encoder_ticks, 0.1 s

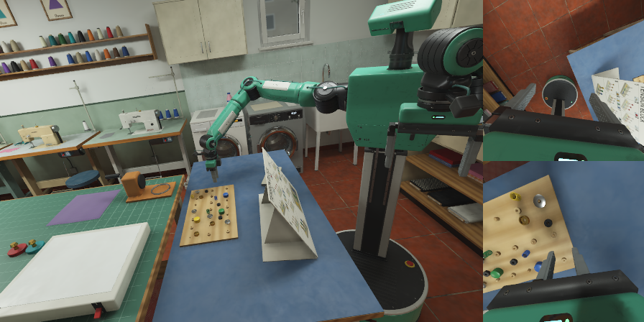R joints 48 102 -84 86 -77 56 -135, 314 -768 899, 0 1 -100, -90 -43 0, 35. L joints 112 21 -93 83 -70 97 -117, 610 50 1253, 0 0 -100, 0 -100 0, 110. Torso joints 709. Base. Camera 1142 -34 1511, -75 -50 -44, -50 86 -12
2594,3205,1097,3023,1168,2688,513,35,3324,2281,987,2993,1251,3150,719,110,709,0,0,2048

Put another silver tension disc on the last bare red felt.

2603,3116,1136,2861,1171,2743,481,35,3324,2282,987,2994,1252,3151,719,110,709,0,0,2048
